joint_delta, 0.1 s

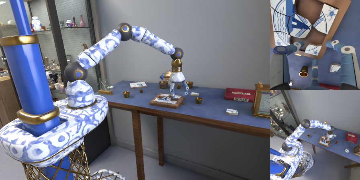R joints 28 52 -26 75 24 58 -47, 467 -392 35, 0 0 -100, 98 -21 0, 68, tips 0 -42 146, 36 21 146, -36 21 147. Torso joints 528. Base. Camera -475 -696 399, 80 52 -31, 52 -85 -8

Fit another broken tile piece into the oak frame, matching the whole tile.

R498491499499495510499501t500500500i500500500m500500500 B500500500
